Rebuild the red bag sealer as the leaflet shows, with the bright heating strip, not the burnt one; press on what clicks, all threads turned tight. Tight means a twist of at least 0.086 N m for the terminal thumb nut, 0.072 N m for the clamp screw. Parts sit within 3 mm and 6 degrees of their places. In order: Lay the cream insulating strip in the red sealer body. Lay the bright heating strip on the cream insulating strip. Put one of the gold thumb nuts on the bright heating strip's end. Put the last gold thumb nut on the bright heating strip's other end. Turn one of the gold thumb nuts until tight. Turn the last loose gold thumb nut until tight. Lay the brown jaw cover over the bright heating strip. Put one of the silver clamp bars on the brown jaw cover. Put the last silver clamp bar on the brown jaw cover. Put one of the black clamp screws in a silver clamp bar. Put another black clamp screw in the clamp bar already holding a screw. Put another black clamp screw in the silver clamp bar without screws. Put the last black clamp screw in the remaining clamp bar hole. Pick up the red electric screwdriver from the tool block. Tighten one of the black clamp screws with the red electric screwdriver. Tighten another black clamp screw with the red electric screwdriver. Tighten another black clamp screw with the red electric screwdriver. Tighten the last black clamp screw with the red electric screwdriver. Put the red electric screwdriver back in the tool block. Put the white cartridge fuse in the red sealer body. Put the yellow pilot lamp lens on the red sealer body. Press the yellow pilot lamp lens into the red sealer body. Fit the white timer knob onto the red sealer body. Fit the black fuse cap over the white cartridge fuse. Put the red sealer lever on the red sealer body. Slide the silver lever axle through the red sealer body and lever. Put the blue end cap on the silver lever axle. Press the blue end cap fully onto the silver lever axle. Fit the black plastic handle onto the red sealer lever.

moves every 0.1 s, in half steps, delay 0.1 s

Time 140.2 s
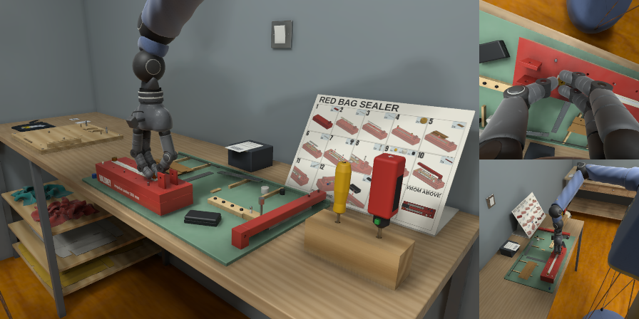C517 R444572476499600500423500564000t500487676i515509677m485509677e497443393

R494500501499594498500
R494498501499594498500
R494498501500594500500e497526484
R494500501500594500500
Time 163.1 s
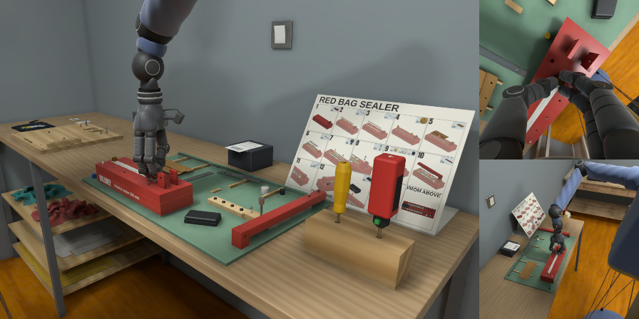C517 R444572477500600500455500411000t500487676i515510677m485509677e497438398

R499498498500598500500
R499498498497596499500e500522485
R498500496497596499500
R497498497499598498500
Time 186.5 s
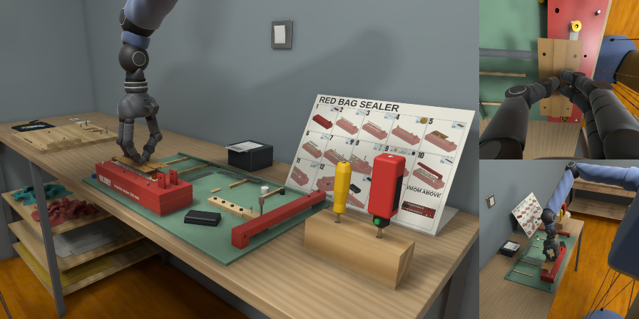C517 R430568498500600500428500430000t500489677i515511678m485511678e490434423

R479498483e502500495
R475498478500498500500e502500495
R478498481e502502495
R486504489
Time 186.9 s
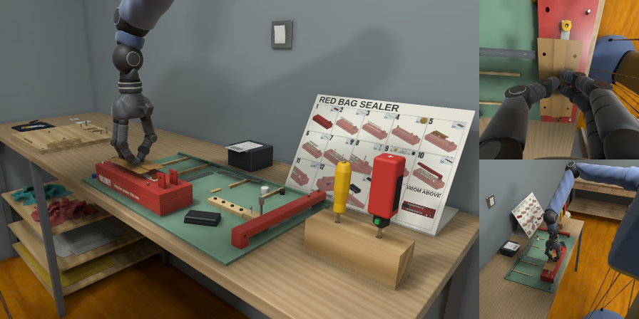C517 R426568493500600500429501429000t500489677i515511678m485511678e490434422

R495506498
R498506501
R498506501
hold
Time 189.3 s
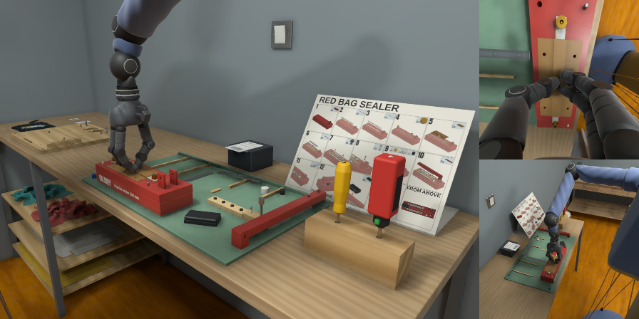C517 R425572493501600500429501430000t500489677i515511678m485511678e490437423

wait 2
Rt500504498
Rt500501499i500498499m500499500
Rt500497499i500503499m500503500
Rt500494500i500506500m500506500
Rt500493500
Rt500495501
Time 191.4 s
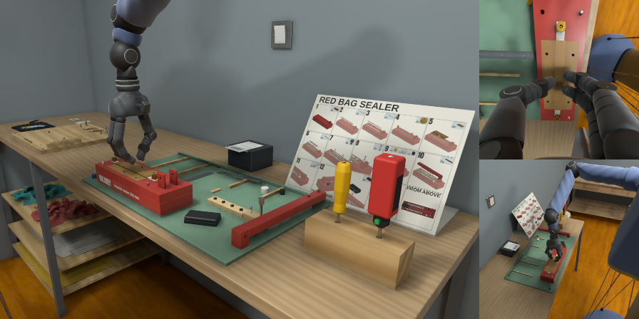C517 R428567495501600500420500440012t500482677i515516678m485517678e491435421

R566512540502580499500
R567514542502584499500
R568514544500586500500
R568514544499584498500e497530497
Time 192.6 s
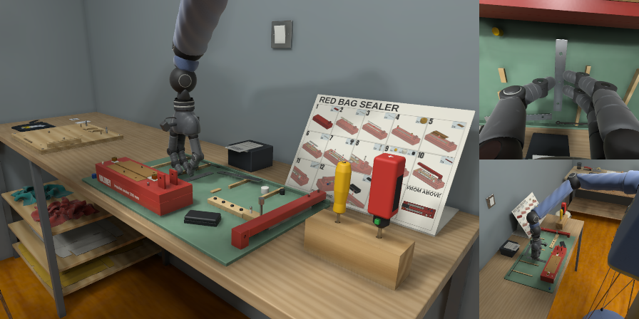C517 R459583513500600500430500571012t500482677i515516678m485517678e488454418

hold
hold
hold
R497496503
hold
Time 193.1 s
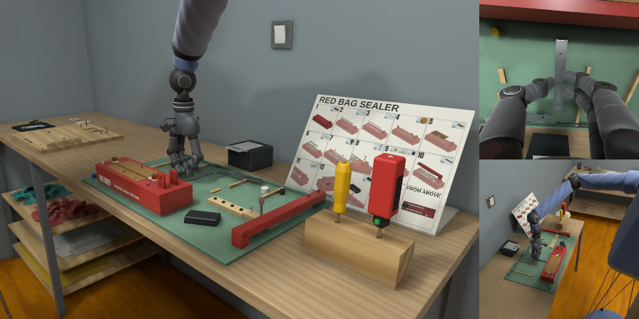C517 R459583514500600501430500571012t500482677i515516678m485517678e488454418

hold
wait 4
R496514502
R497528503
R497526503
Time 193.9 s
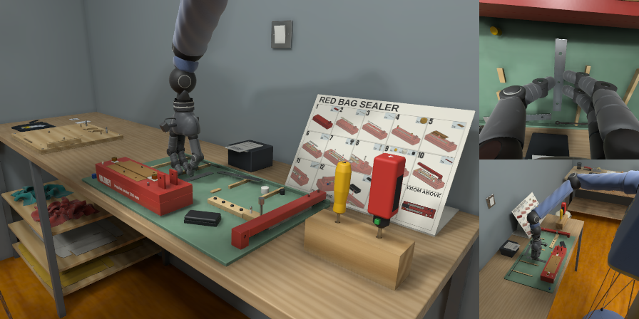C517 R459585514500600500430500571012t500482677i515516678m485517678e487456419

R498514501
R497506499
hold
hold
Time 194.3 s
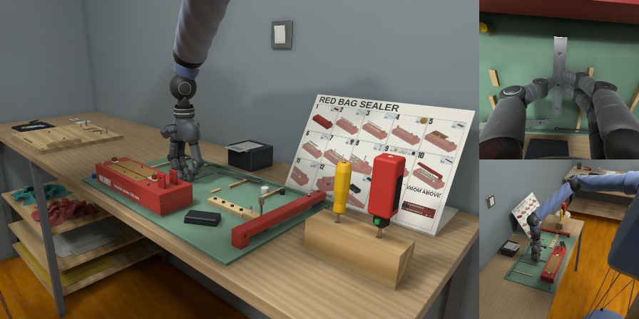C517 R459588514500600500430500571012t500482677i515516678m485517678e487458419

Rt500505500i500495500m500496500
hold
Ri500494500m500496500
Rt500506499i500494499m500495500
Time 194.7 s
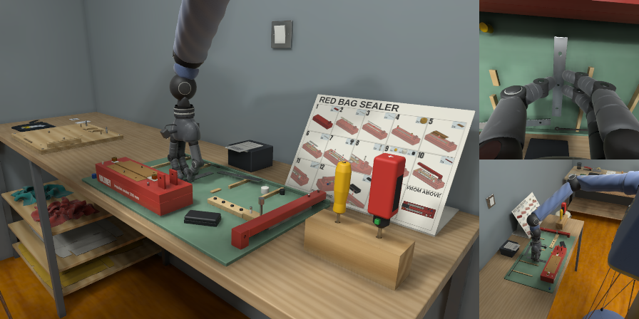C517 R459588514500600500430500571008t500483677i515514679m485514678e487457420

Rt500506499i500494499
Ri500494499m500495500
Rt500502500i500498500m500499500
Rt500502499i500498499m500498499
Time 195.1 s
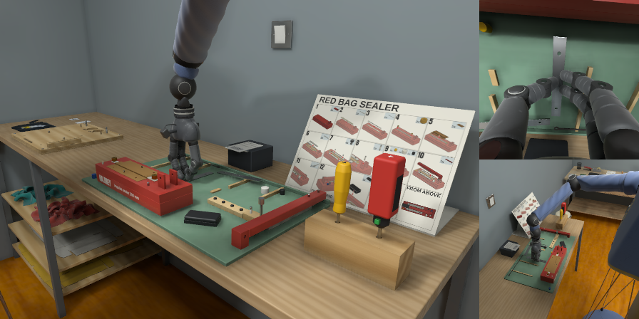C517 R459588514500600501430500571000t500488677i515510679m485511678e487457420

Rt500504498i500496498m500497498
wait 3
R498500496
R498498496
hold
hold
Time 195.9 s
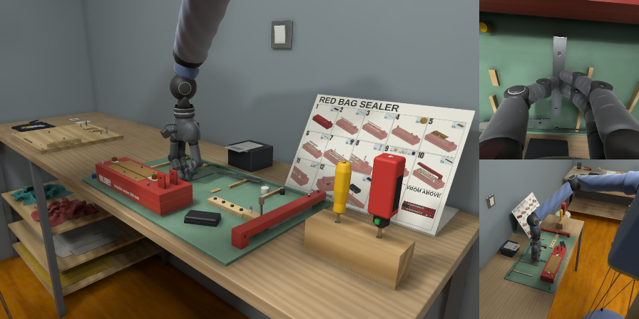C517 R459588514500600501430500571000t500488676i515511678m485511678e487457419

R497490499
R497484499
R496478502
R496476502
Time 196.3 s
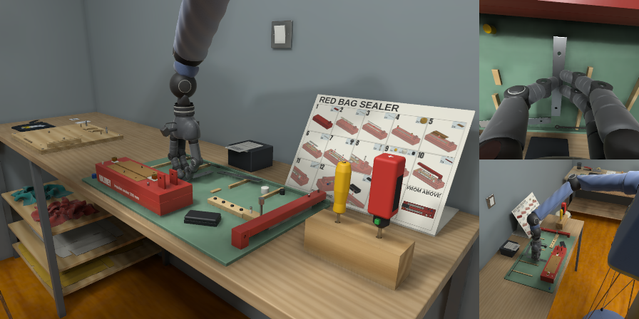C517 R459585514500600501430500571000t500488676i515510678m485511678e488456419

R498460501
R498442501500498500500e510464498
R495428498500488500500
R489428494500478500500
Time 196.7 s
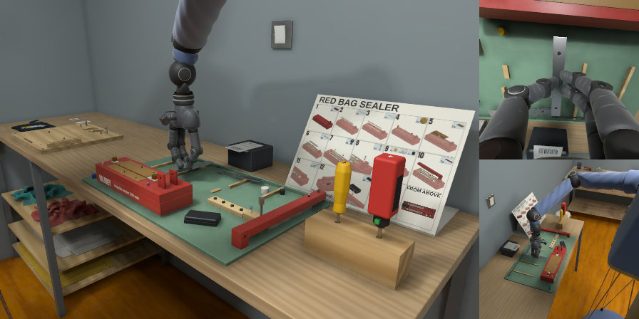C517 R459574514500600501427499568000t500488676i515510678m485511678e490449417

R478440486500464500500
R468456477498454501500
R461472472497450499500
R455482468499448498500e505478496
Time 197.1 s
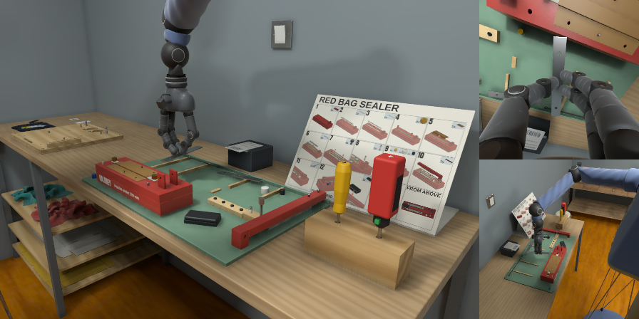C517 R453565509500600501409500542000t500488676i515510678m485511678e492441416

R452488467500446500500e506478493
R453492464498448501500e504486494
R453496464498448501500e504490494
R454496466500448500500e504488494
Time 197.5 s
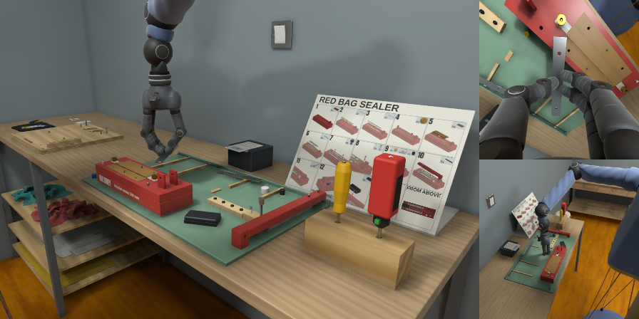C517 R443563501501600501400501503000t500488676i515510678m485511678e493437415

R451496465500448500500e504490494
R451496465498448501500e503490497
R453498464498448501500
R454498466500448500500
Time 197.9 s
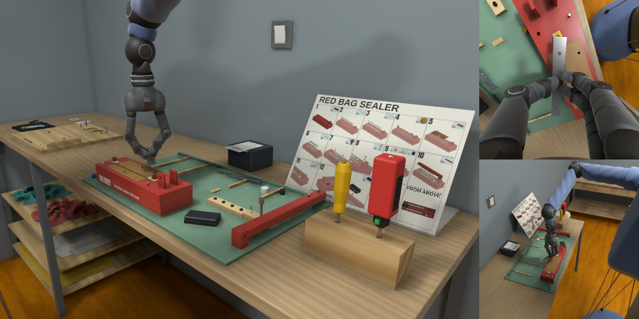C517 R433563493501600501407501464000t500488676i515510678m485511678e493435415

R451500465500448500500
R454504466498450501500
R467516475498462501500
R481524487500476500500
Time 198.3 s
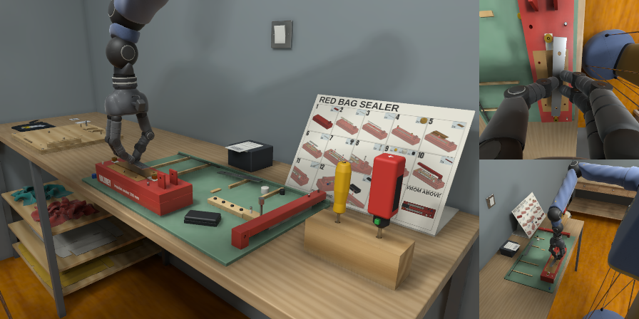C517 R425565486500600501425501434000t500488676i515510678m485511678e493435416

R491518495
R495506498
R496498500500500500500
hold
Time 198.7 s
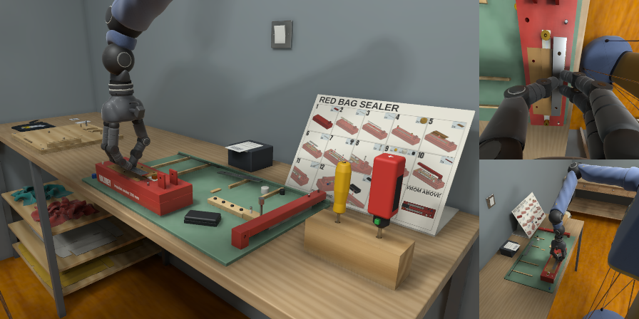C517 R424568485500600501428501430000t500488676i515510678m485511678e492437416

hold
hold
R498498501
Re502492499
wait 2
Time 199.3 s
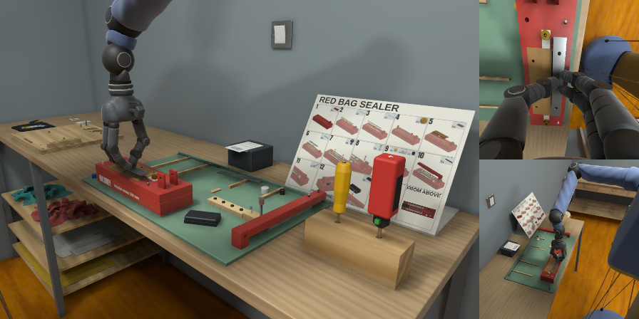C517 R424568485500600501428501430000t500488676i515510678m485511678e492436416

hold
R490500507
R482506513
R479508516
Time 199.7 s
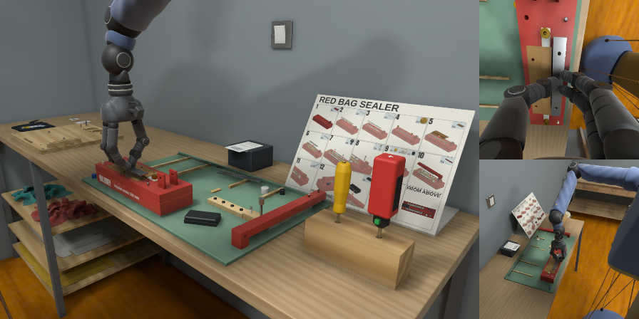C517 R422569487500600501428501430000t500488676i515510678m485511678e491437418

R481508515501498502500
R487506510
R495504502
hold
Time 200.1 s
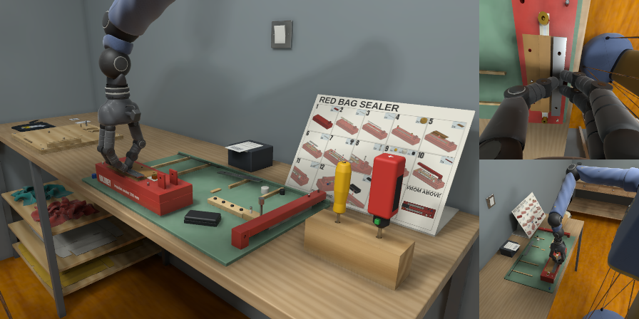C517 R420571489499600501429500430000t500488676i515510678m485511678e490439420

hold
hold
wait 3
R498498501499502498500
R498500501
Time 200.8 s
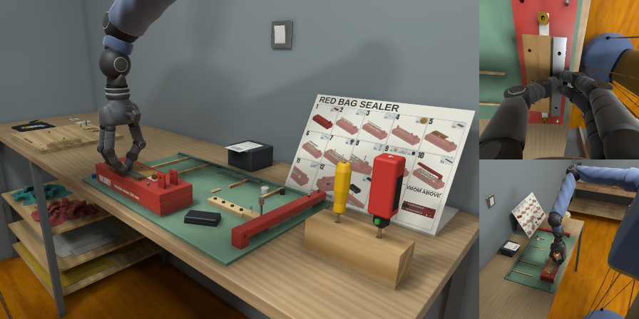C517 R420571489499600501429500430000t500488676i515510678m485511678e490439421

R498502501
R497504499
R497504499
R498506501
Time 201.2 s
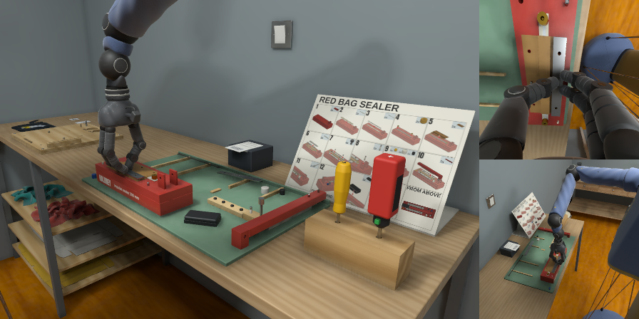C517 R420572489500600501428501430000t500488676i515510678m485511678e490440421

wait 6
Ri500497499m500497499
Rt500500499i500501499m500501499
Rt500496500i500505500m500504500
Rt500494500i500506500m500506500
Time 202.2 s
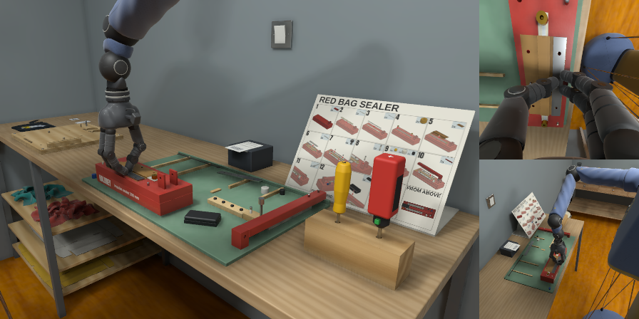C517 R420573489500600501428501430001t500488676i515511678m485511678e490441421

hold
hold
R498496501t500497501
R498490501t500497501
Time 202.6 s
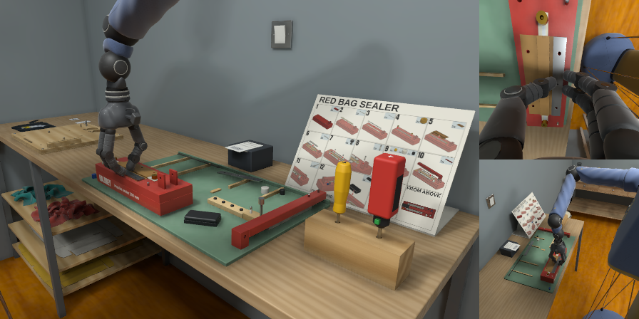C517 R420572489500600501428501430010t500483676i515516678m485517678e490441421

R497478499
R496466500
R496466502t500501500
Rt500501500
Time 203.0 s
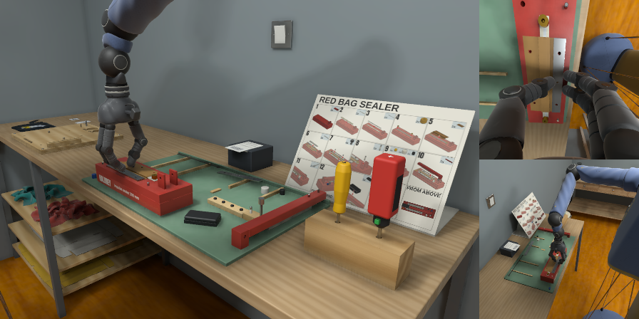C517 R420567489500600501428501430013t500481677i515517678m485517678e491437420

hold
hold
hold
hold
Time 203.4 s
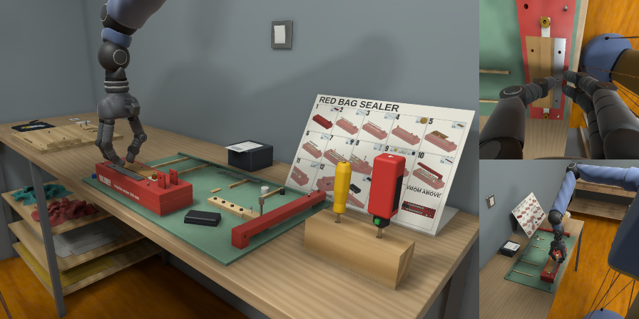C517 R420567489500600501428501430012t500482677i515517678m485517678e491437420

R521500508
R548504518499500498500
R571506525499498498500
R581508529497498499500e508486483
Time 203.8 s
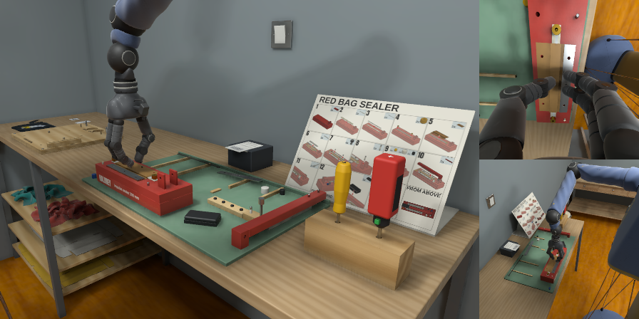C517 R429568492501600500429501430012t500482677i515517678m485517678e492436418

R591508531497498499500e506484489
R597508535498498496500
R599510534
R596510533498500496500
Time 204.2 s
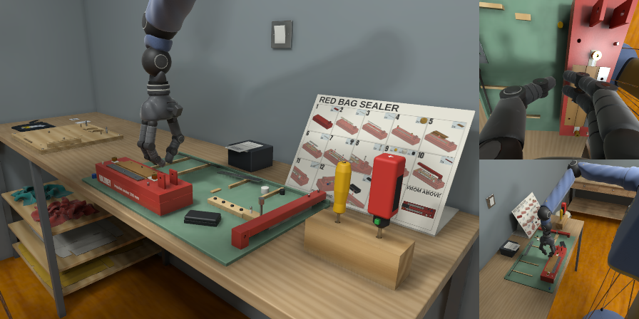C517 R451570499501600498430500429012t500482677i515517678m485517678e493433416

R595510532498498496500
R597508535498498496500e496496511
R596508533498498496500e494496516
R594510534e492500521
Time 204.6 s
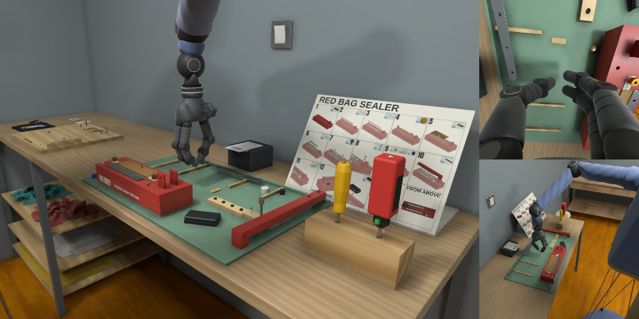C517 R473573507503600496431499428012t500482677i515517678m485517678e492433419

R594512534498498496500
R594510534
R584512530500498496500
R572516524500498496500
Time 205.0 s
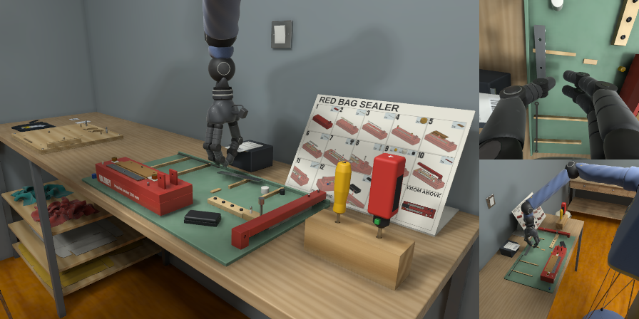C517 R493576514504600495432499427012t500482677i515517678m485517678e489434424

R544522515
R521526508
R503518503
hold
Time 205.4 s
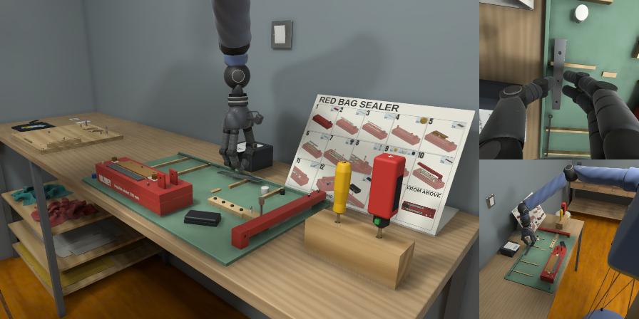C517 R500581516504600495432499427012t500482677i515517678m485517678e487438428

R496498500499500498500
hold
hold
hold
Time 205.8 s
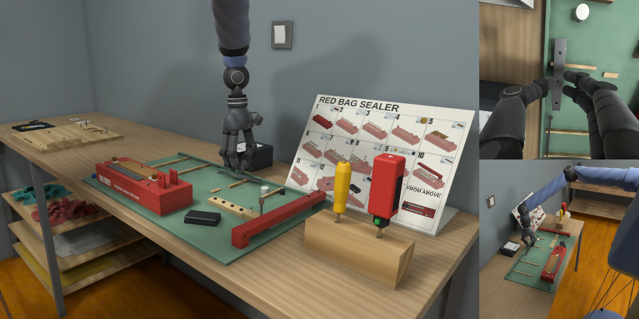C517 R500581516505600495432500427012t500482677i515517678m485517678e487438428

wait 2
R500510500
R502524499499502498500
R499522498
R500512500
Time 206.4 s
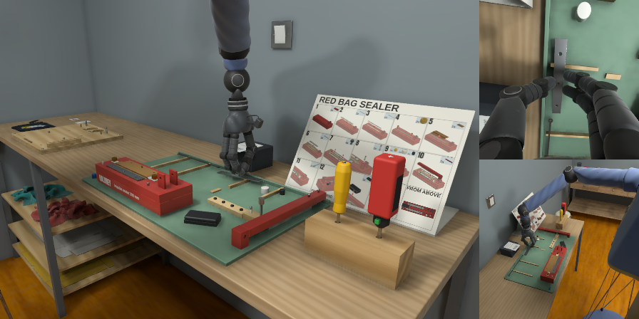C517 R500585516505600494431499427012t500482677i515517678m485517678e486441429

hold
hold
hold
hold
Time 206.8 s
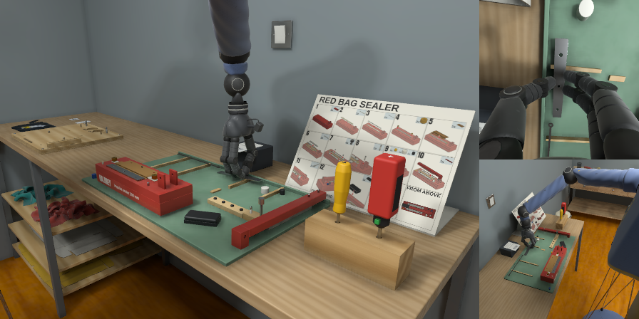C517 R501586516506600494431500427012t500482677i515516678m485517678e486441429

Rt500505500i500495500m500496500
hold
Rt500505500i500499500m500496500
Rt500503499i500497499
Rt500505498i500494498m500496499
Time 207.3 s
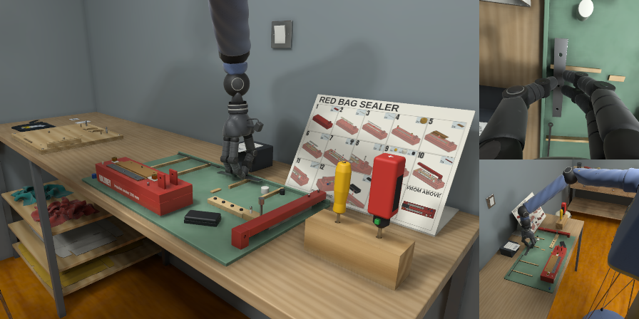C517 R501586516506600494431500427005t500486677i515515678m485514678e486441429

R497500499
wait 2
R497498499
R497496499
hold
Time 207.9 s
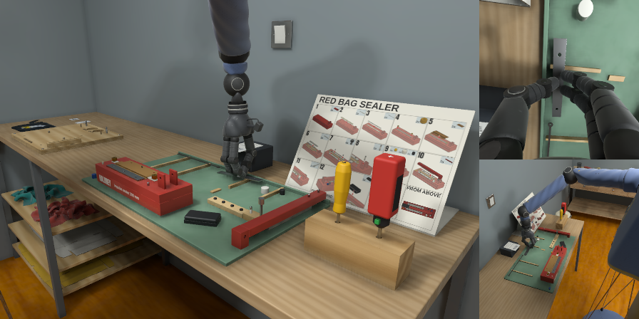C517 R501586516506600494431500427001t500488676i515511678m485512678e486441429

R498496501
R498488501
R496482502
R498478501
R495478498
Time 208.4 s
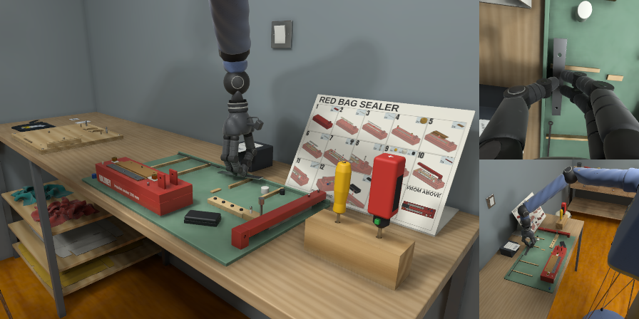C517 R501584516506600494431500427001t500488676i515511678m485512678e487440428

R475478494
R450480487e507488486
R428478482503500501500e512486477
R414474475503502503500e514488472
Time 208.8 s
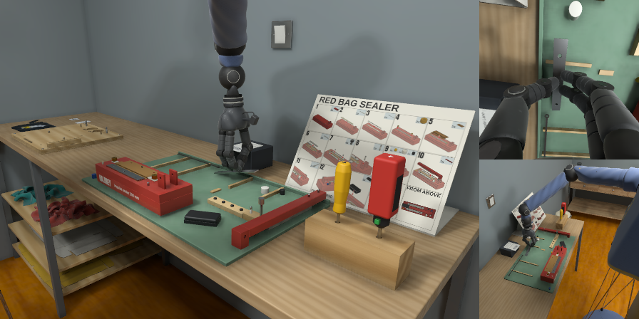C517 R494580514506600495431500427000t500488676i515512678m485510677e489436424

R409472473e511492475
R403472474502502504500e509492481
R400472473502502504500
R402470472502502504500
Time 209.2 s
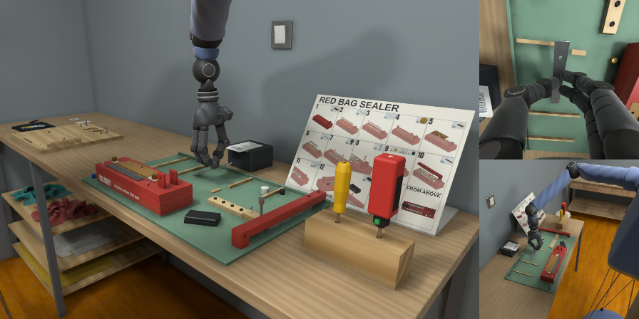C517 R474574508505600498430501429000t500489676i515512678m485510677e492433419

R400472473
R402472472502502504500
R403472474
R404474473500502504500e500500500
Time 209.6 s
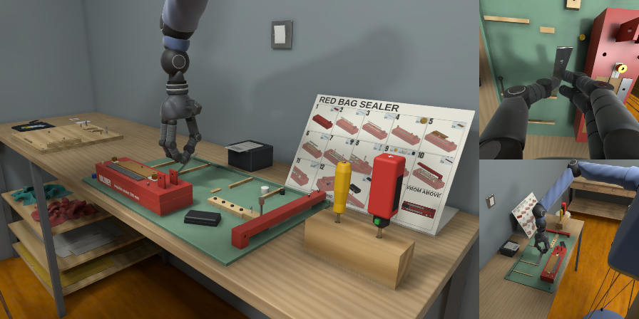C517 R453568501503600500429502430000t500489676i515512678m485510677e493433416

R412480476500500504500t500502499m500499499e498500505
R423488480502500504500i500499500e496508506
R448506486t500500502i500499501m500499501e497516503
R473520493t500501502i500498501m500499502e498520501
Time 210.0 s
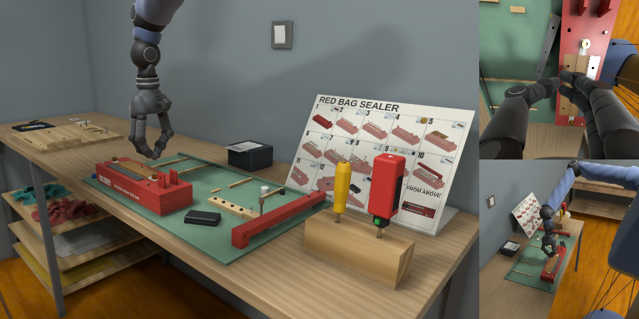C517 R435565496501600501429502430000t500491675i515509677m485509676e492434418

R488516499i500498501m500498502
R496504500t500501500i500499500m500499500
Rt500504498i500497499m500497498
Rt500505498i500496499m500497498
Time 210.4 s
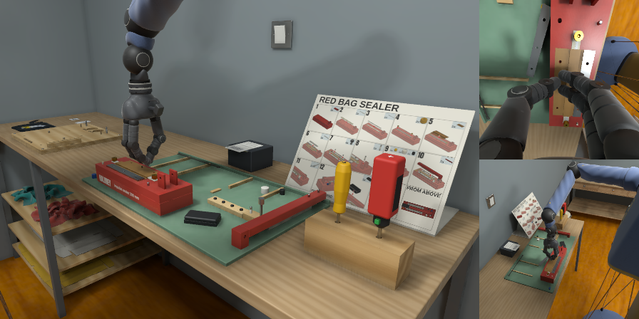C517 R434568496501600501429501430000t500493676i515507678m485508677e492435418

Ri500496499m500497499
Rt500502499i500498499m500499500
R508498512498504501500t500500499i500500499m500500501
R523496531496512502500t500496500i500504500m500504500
R539500553494520501500t500491500i500508500m500508500
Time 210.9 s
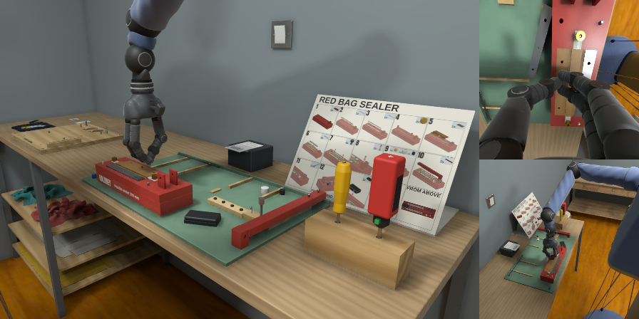C517 R436568499500600499426500433000t500492676i515507677m485508678e491435420

R554506570492528501500t500490501i500509501m500509500
R548526564491530500500
R532552541493528499500
R514562520495522498500e480544529
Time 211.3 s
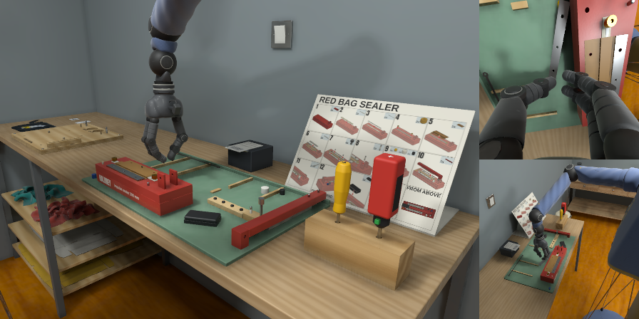C517 R446574511498600493413495450011t500483676i515516678m485516678e487441428

R503554507497514499500i500501500
R498536501499508498500
R497516499
hold
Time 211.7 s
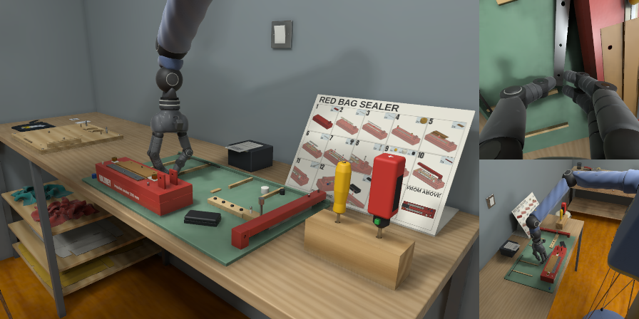C517 R447583512498600491410494457012t500482677i515516678m485517678e484446431

hold
hold
hold
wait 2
R496510502501500497500
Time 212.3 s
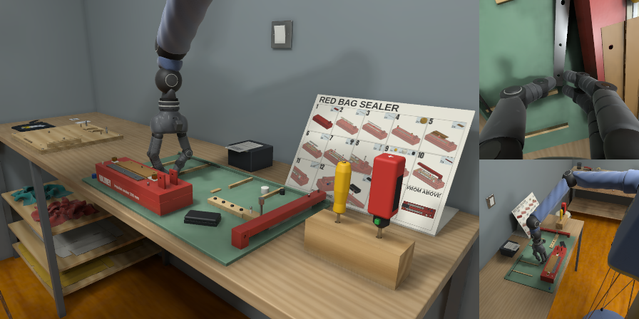C517 R447583512498600492410495457012t500482677i515516678m485517678e485446431

R495522502502498495500
R496522500
R498514501
hold
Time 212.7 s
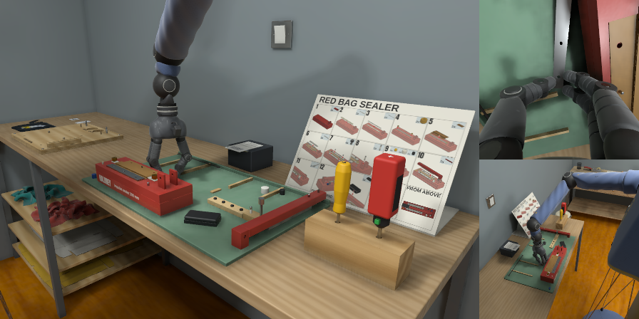C517 R446587512500600492410497456012t500482677i515516678m485517678e483449432

R497500499
R497500499
hold
Rt500504500i500495500m500496500
Rm500495500
